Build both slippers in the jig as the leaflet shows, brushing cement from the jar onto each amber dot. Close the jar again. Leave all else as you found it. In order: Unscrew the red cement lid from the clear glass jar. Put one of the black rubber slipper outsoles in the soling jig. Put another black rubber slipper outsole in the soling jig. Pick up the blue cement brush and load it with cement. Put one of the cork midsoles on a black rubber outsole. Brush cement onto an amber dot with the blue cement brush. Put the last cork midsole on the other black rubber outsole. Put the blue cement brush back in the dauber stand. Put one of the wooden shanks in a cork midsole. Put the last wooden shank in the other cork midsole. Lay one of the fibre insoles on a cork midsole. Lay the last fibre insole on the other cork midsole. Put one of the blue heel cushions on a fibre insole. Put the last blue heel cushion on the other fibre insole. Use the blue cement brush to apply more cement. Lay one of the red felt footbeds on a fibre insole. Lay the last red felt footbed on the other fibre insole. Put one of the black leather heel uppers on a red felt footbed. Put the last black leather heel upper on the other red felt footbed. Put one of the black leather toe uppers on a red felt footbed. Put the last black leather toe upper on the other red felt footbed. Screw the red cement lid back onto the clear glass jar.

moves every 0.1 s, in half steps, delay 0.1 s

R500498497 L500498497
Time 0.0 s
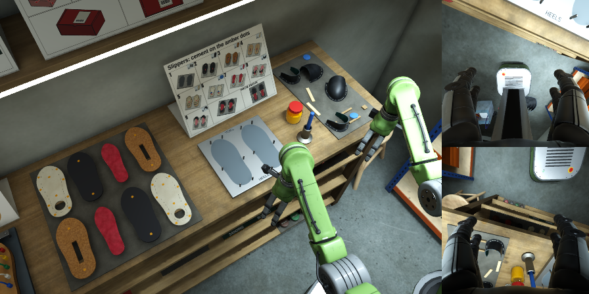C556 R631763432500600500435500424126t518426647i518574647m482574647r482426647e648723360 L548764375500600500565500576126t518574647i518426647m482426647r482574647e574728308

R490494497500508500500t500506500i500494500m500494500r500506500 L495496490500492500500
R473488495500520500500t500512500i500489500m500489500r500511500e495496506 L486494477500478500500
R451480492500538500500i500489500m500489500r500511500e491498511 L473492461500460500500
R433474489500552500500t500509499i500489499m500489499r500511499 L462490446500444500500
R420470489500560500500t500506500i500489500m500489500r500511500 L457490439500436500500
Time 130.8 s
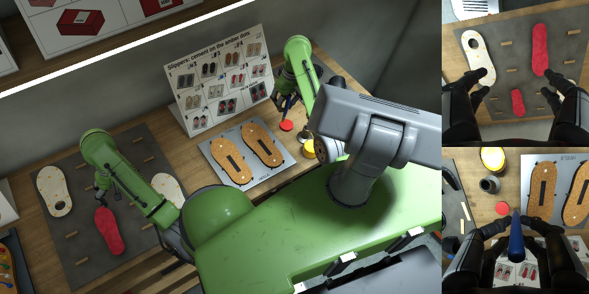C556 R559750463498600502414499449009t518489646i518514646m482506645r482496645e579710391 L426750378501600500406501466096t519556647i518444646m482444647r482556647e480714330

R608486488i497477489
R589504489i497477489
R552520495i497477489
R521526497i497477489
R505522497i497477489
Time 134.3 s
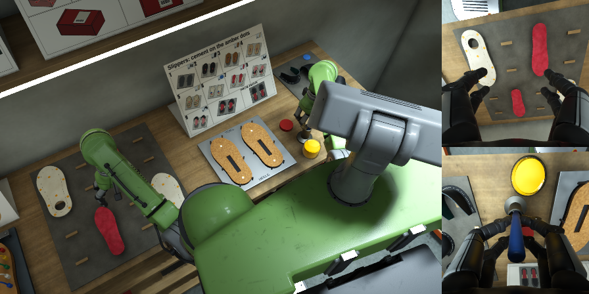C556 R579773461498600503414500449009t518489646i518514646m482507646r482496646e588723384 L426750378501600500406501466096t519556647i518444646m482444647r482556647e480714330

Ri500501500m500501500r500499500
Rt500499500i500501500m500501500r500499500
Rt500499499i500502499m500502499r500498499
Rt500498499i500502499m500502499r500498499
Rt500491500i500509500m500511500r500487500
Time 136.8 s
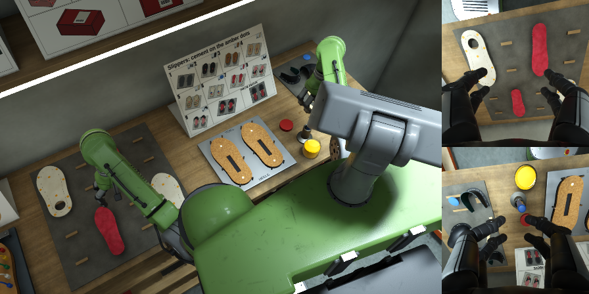C556 R583755466500600500408499462031t518476647i518524647m482524646r482476647e589710391 L425750378501600500406501466096t519556647i518444646m482444647r482556647e480714330

R542574546494536498500e512522550
R542574544494536498500
R539570541495532496500
R531556535498526499500
R524546524498522499500
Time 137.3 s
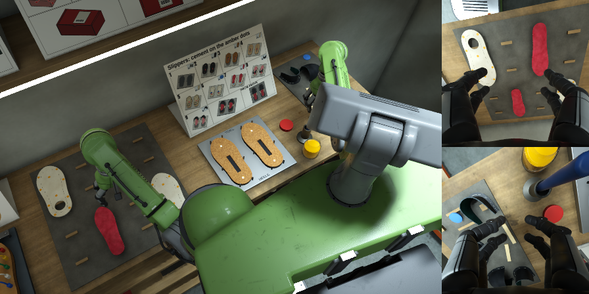C556 R593774478500600493400499490031t518476647i518524647m482524646r482476647e593713405 L426750379500600500406500466096t519556647i518444646m482444647r482556647e480715330

R517528514501514498500
R506512505
R501502498
hold
R500498497500500500500
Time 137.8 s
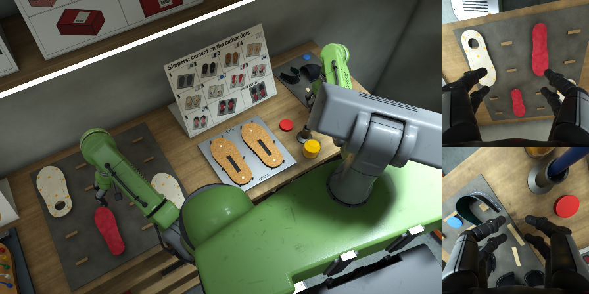C556 R595777480500600493400500496031t518476647i518524647m482524646r482476647e594713407 L426750378501600500406501466096t519556647i518444646m482444647r482556647e480715330

hold
hold
B501497502
B503487510
B507472520
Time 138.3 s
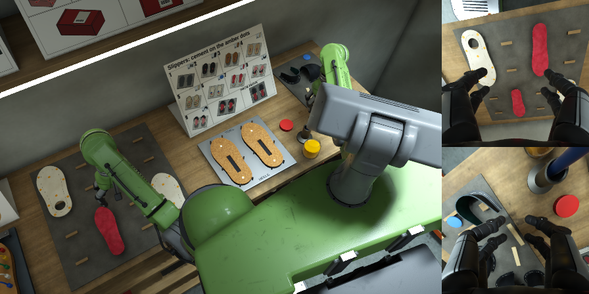C556 R595777480501600493400500496031t518476647i518524647m482524646r482476647e594713407 L426750378501600500406501466096t519556647i518444646m482444647r482556647e480715331

B511459529
B514451534
B515446538
B515447538
B514452535
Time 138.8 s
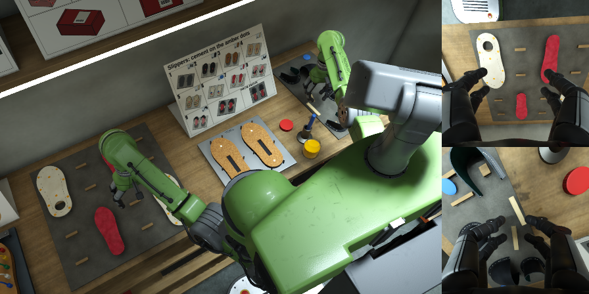C556 R595778501501600492401500483031t518476647i518524647m482524646r482476647e603713428 L441750378500600500411500454096t519556647i518444646m482444647r482556647e500715337

B511461528
B507474519
B503488509
hold
hold
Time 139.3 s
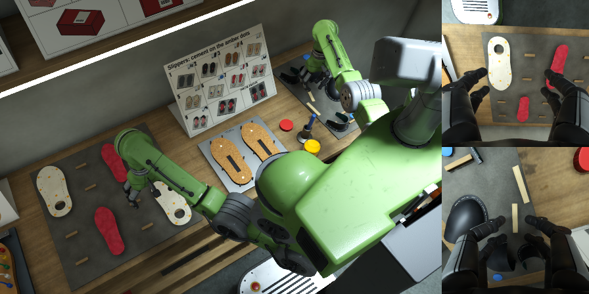C556 R594778511502600492403500477031t518476647i518524647m482524646r482476647e606713438 L447750378500600500414500448096t519556647i518444646m482444647r482556647e509715341

hold
hold
hold
hold
hold
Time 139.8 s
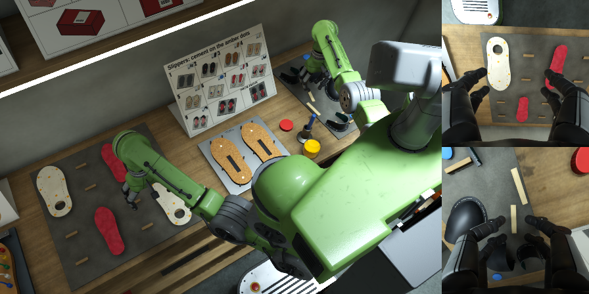C556 R593778510502600493403500477031t518476647i518524647m482524646r482476647e606713438 L447750378500600500414500449096t519556647i518444646m482444647r482556647e509715341

hold
hold
R500506497503500500500t500501500i500499500m500499500r500501500
R501518498504500501500t500505499i500492498m500493498r500508498
R507532498509500502500t500502500i500498500m500498500r500502500
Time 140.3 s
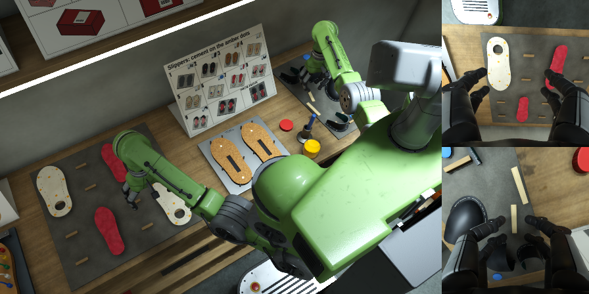C556 R593779510502600494403500477029t518478646i518523646m482522646r482478646e606714437 L446750378501600500414501449096t519556647i518444646m482444647r482556647e509715341

R508538499511500502500t500504499i500494499m500494499r500506499
R504538498509500502500t500509497i500487496m500487496r500513496
R501534498t500500501i500501501m500501501r500499501
R500528497t500497501
R501518498
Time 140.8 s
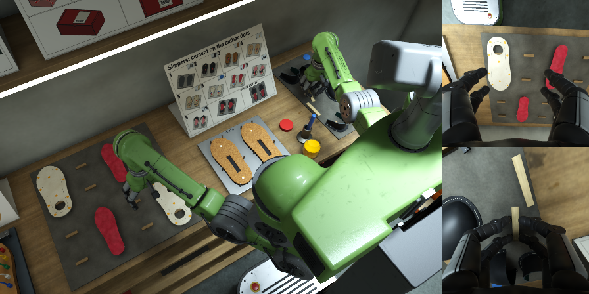C556 R594789510500600499403500477019t518482646i518517646m482517646r482483646e607720434 L447750378500600500414501449096t519556647i518444646m482444647r482556647e509715341

R501510498
R501502498r500498500
hold
hold
Rt500504500i500495500m500495500r500505500
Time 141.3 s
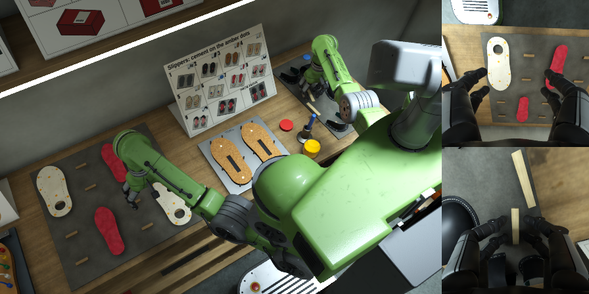C556 R594790510500600500403500477025t518479646i518521647m482521647r482479647e607721434 L446750378500600500414501449096t519556647i518444646m482444647r482556647e509715341

hold
Rt500504500i500494500m500495500r500505500
Rt500504500i500494500m500494500r500505500
Rt500504500i500494500m500495500r500505500
Rt500504500i500494500m500494500r500505500
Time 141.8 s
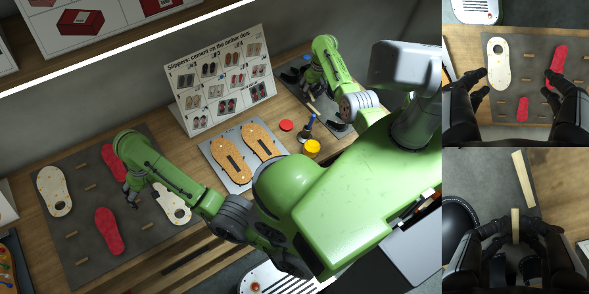C556 R594790510500600500403500477012t518485646i518513647m482513647r482486647e607721434 L446750378500600500414501449096t519556647i518444646m482444647r482556647e509715341

Rt500504500i500494500m500494500r500505500
Rt500502500i500499499m500499499r500501499
Rt500503499i500493497m500493497r500507497
Rt500505497i500490495m500491495r500510495
Ri500491496r500509496
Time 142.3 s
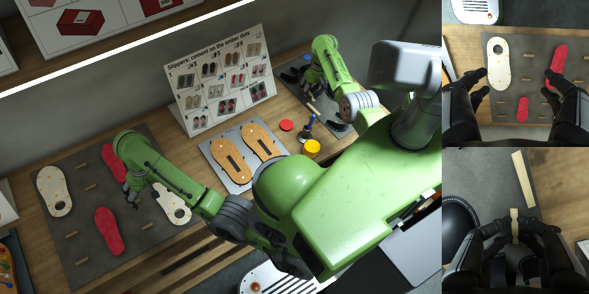C556 R594790510500600500403500477006t518488647i518510646m482511646r482489646e607721434 L446750378500600500414501449096t519556647i518444646m482444647r482556647e509715341

R503500497t500504498i500494498m500494498r500506498
R503498497t500502499i500493497m500493497r500508497
Rt500503500i500492497m500492497r500509497
R500496497t500504499i500491496m500491496r500511496
Ri500490495m500489495r500512495
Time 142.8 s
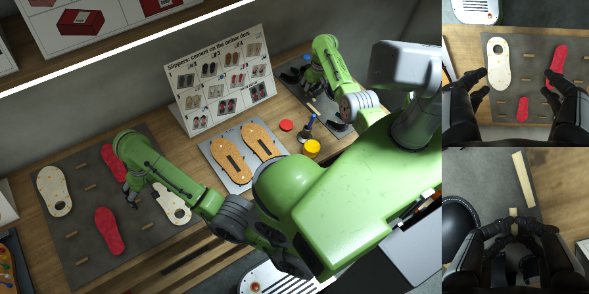C556 R594789510500600500403500477000t518492645i518506645m482507645r482490646e607721434 L446750378500600500414501449096t519556647i518444646m482444647r482556647e509715341

R501492498t500506498i500489495m500489495r500514494
R501488498t500506497i500488494m500487494r500515493
R495478493t500507497i500487494
R487466481502498501500
R472456462502494501500
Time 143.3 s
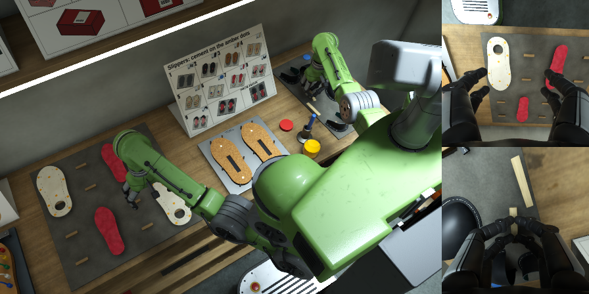C556 R593785509500600500403500477000t518492645i518506645m482507645r482490646e607720432 L446750378500600500414500449096t519556647i518444646m482444647r482556647e509715341

R453460435500492500500
R440466419498490499500
R434472411498488499500
R432478413497488500500
R432484413497490500500
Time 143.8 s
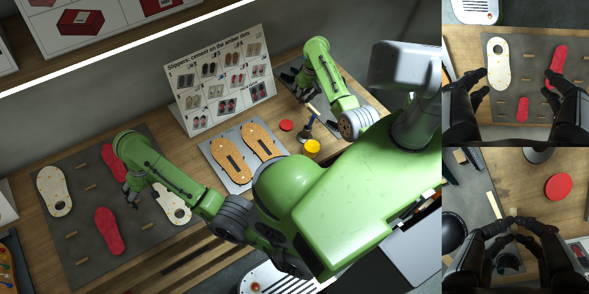C556 R578777489500600501405501468000t518492645i518506645m482506645r482490646e603722416 L446750378501600500414501449096t519556647i518444646m482444647r482556647e509714341

R432486413497490500500
R432488410499488502500
R432490410499488502500
R432492410497488500500
R434494411497488500500e493502462
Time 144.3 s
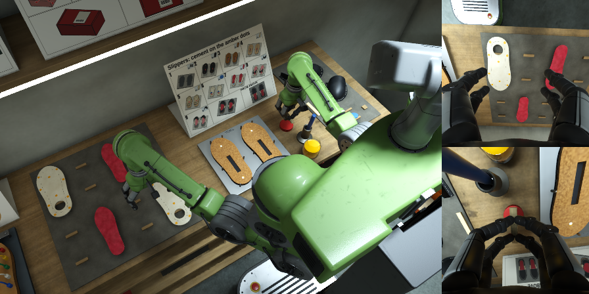C556 R560773466500600502409501459000t518492645i518506645m482506645r482490646e602722401 L446750378501600500414501449096t519556647i518444646m482444647r482556647e509714341

R434498411497490500500e493504465
R432506413497490500500
R432512413499488502500
R445520426499490502500
R467528453499494502500
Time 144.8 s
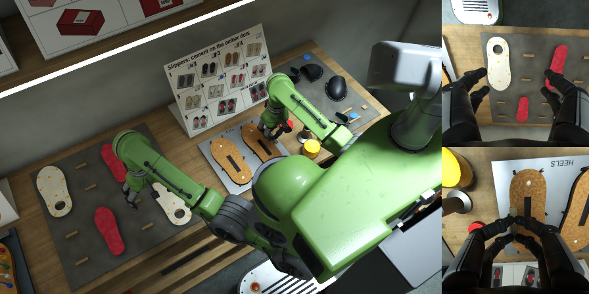C556 R543775445500600501413501450000t518492645i518506645m482506645r482490646e600724393 L446750378501600500414501449096t519556647i518444646m482444647r482556647e509715341

R486530477
R497524492
R501514498
R503508500
hold
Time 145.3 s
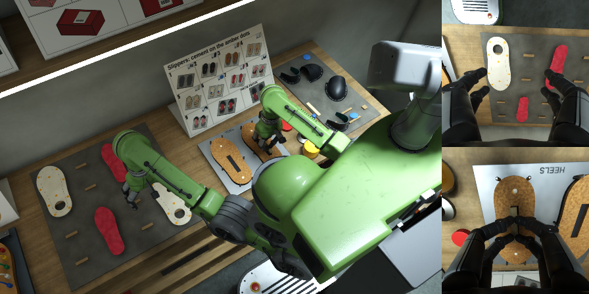C556 R541781442500600501414500450000t518492645i518506645m482506645r482490646e600726392 L446750378501600500414501449096t519556647i518444646m482444647r482556647e509715341

R501500498
hold
hold
R500502500
R499506502497502500500
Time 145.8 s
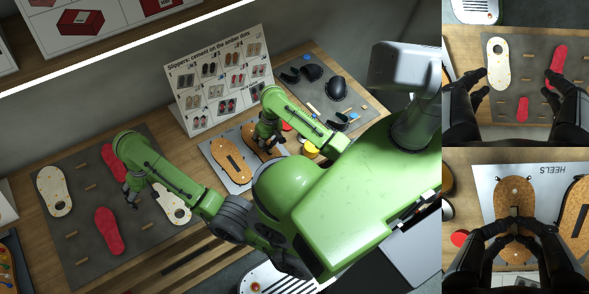C556 R541781442500600501414500450000t518492645i518506645m482506645r482490646e600726392 L446750378501600500414501449096t519556647i518444646m482444647r482556647e509715341

R499508502
R502508501500502500500
R503508500
R501508498
R501506498
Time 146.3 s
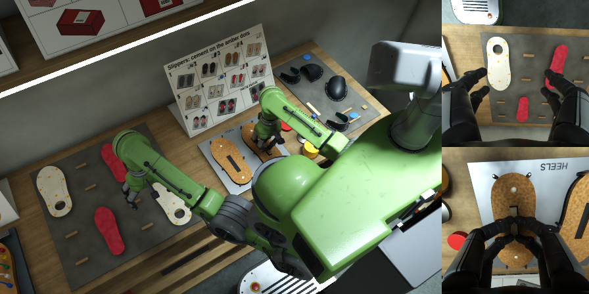C556 R541784442500600500413500451000t518492645i518506645m482506645r482490646e599727392 L446750378501600500414501449096t519556647i518444646m482444647r482556647e509715341

R501504498
R503504500
R503504500
R503504500
R501506498
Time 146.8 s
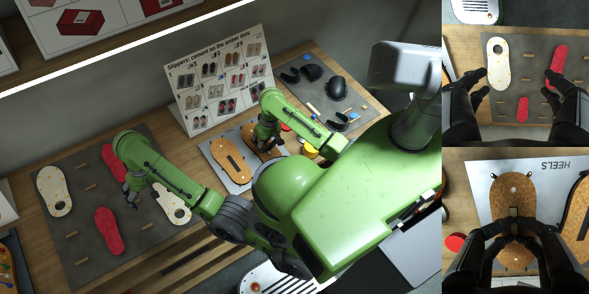C556 R541785442500600500413500451000t518492645i518506645m482506645r482490646e599727392 L446750378501600500414501449096t519556647i518444646m482444647r482556647e509715341

R501506498
R503508500
R504510498
R503500500
hold
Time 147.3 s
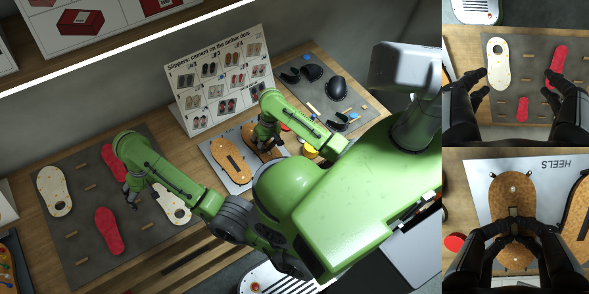C556 R540785442500600500413500451000t518492645i518506645m482507645r482490646e599727393 L446750377501600500414501449096t519556647i518444646m482444647r482556647e509715341

R503500500
hold
hold
hold
Rt500505497i500488494m500489494r500514493
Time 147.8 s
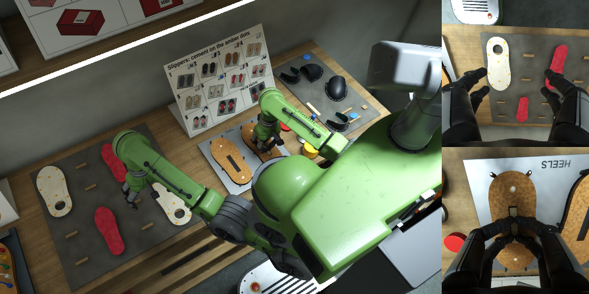C556 R540785442500600500413500451000t518492645i518506645m482507645r482490646e599727392 L446750378501600500414501449096t519556647i518444646m482444647r482556647e509715341

Rt500499499i500497497m500497497r500506496
Rt500491501i500509501m500508501r500495500
Rt500488502i500515502m500514502r500489501
Rt500488502i500516502m500515502r500487501
Rt500490501i500512501m500510501r500489501
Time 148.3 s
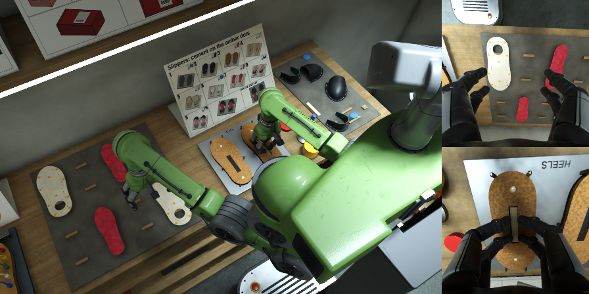C556 R540785442500600500413500451014t518484646i518514646m482515646r482485646e599727392 L446750378501600500414501449096t519556647i518444646m482444647r482556647e509715341

Rt500493501i500509500m500506500r500492501
hold
R503498500t500496501r500496501
R504490498t500503499i500492498m500493498r500505499
R506478502t500510497i500484496m500486496r500513496
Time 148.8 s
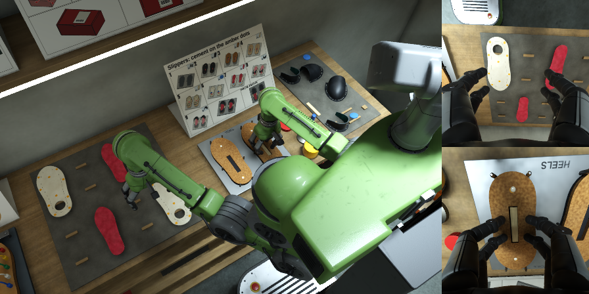C556 R541784442500600500413500451032t518476647i518524646m482522646r482477646e599727392 L446750378501600500414501449096t519556647i518444646m482444647r482556647e509715341

R513462509t500513496i500481494m500482494r500518494
R529454525t500498501i500503502m500504502r500497501
R553456546498498499500t500494503
R570464560t500493503r500489504
R579472568497498497500
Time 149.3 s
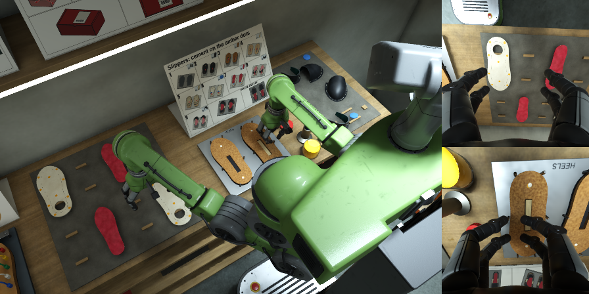C556 R548775449500600499413500450022t518480646i518518646m482518646r482482646e601724394 L446750377501600500414501449096t519556647i518444646m482444647r482556647e509715341

R582478570497498497500
R581482572
R581484572498498499500
R582488570
R582490570500498497500
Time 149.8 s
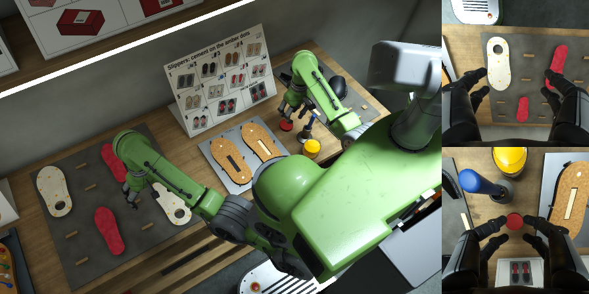C556 R569770468501600497414499448026t518479647i518521647m482521647r482479646e603721402 L446750378501600500414501449096t519556647i518444646m482444647r482556647e509715341

R582496570500498497500
R580502569500498497500
R579510568500498497500
R568518559500498497500e512512550 Le499498502
R544528538
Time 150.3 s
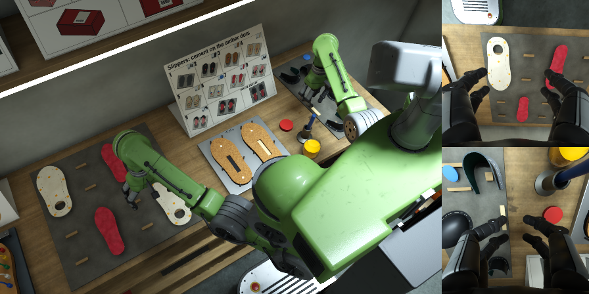C556 R590771487503600494415499447026t518479647i518521647m482521647r482479646e607719415 L446750378500600500414501449096t519556647i518444646m482444647r482556647e509715341

R520530517
R505522504
R501514498
R500508497
R500506497500500500500
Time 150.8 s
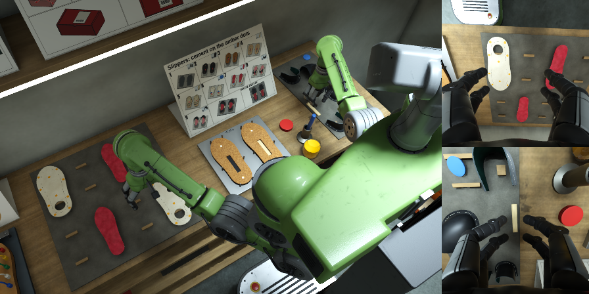C556 R594777491503600495415500447026t518479647i518521647m482521647r482479646e608723419 L446750378501600500414501449096t519556647i518444646m482444647r482556647e509714341

hold
hold
hold
hold
R501506498502500501500
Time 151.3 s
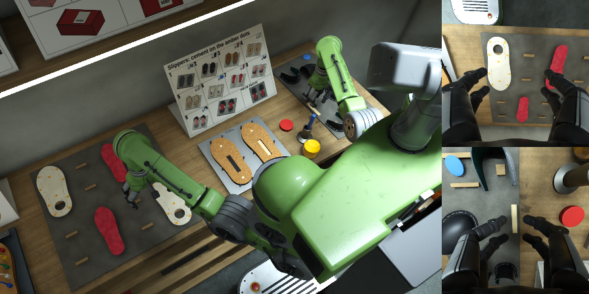C556 R594778491503600495415500447026t518479647i518521647m482521647r482479646e608723419 L446750378500600500414501449096t519556647i518444646m482444647r482556647e509714341

R501516498504498501500
R503530500507498504500
R503538500509498505500
R504540498
R504534498503500503500
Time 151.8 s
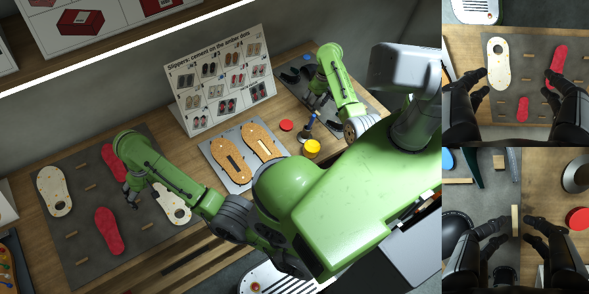C556 R595786491501600499416500445026t518479647i518521647m482521647r482479646e609729416 L446750378500600500414501449096t519556647i518444646m482444647r482556647e509714341

R501526498
R501520498
hold
hold
hold
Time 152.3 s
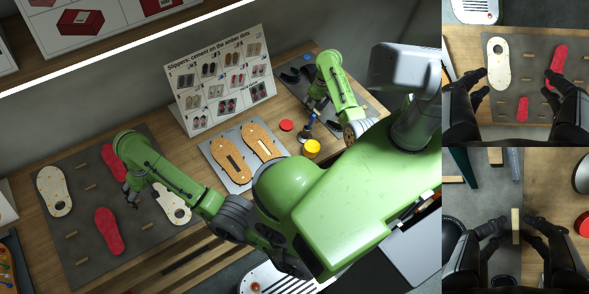C556 R595790491500600500416500446026t518479647i518521647m482521647r482479646e609730415 L446750378500600500414501449096t519556647i518444646m482444647r482556647e509714341

hold
Rt500503500i500497500m500497500r500502500
Rt500506500i500495500m500495500r500505500
Ri500494500m500495500
Rt500506500i500494500m500495500r500505500
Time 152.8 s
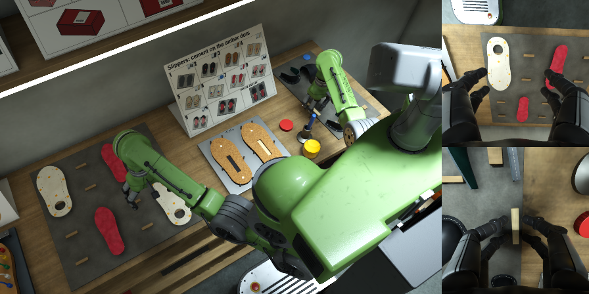C556 R595790491500600500416500446017t518484647i518517647m482517647r482483646e609730415 L446750378500600500414501449096t519556647i518444646m482444647r482556647e509714341

Rt500506500i500494500m500495500r500505500
Rt500505500i500494500m500495500r500505500
Rt500506500i500494500m500495500r500505500
Rt500500499i500499500m500494500r500505500
Rt500502499i500497499m500498499r500501500
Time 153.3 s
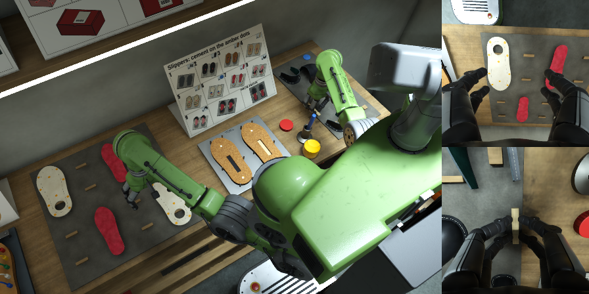C556 R595790491500600500416500446008t518489648i518513648m482512647r482488647e609730415 L446750378500600500414501449096t519556647i518444646m482444647r482556647e509714341

Rt500507497i500490496m500492496r500507497
Rt500508497i500489495m500491495r500508496
hold
R501502498i500492497m500494498r500506498
R501500498t500504498i500492496m500493497r500507497
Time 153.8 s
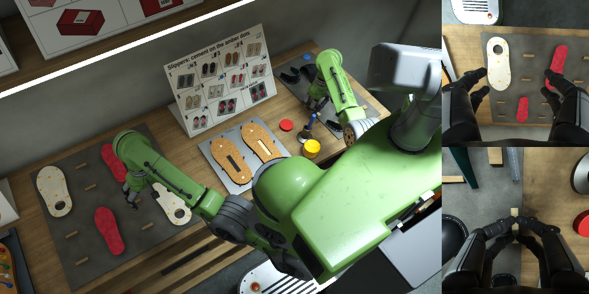C556 R595790491500600500416500446000t518494645i518508646m482508645r482491645e609730415 L446750378501600500414501449096t519556647i518444646m482444647r482556647e509714341

R501498498i500490496m500492497r500508497
Rt500506498i500489495m500490496r500510496
R501496498t500507497i500488495m500489495r500511495
R501490498i500487494m500488495r500513494
R500484497t500508496i500486493m500487494r500514493
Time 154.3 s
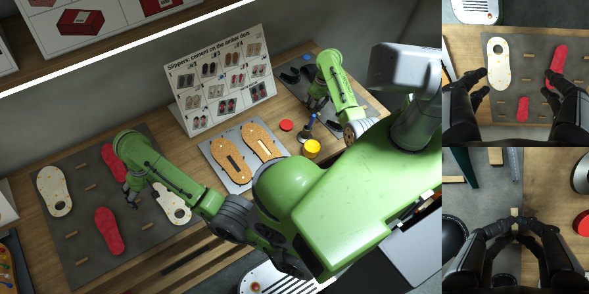C556 R595789491500600500416500446000t518494645i518507646m482507645r482491646e609730415 L446750378500600500414501449096t519556647i518444646m482444647r482556647e509714341

R490468494
R476454488
R450450475
R425458462
R409464453
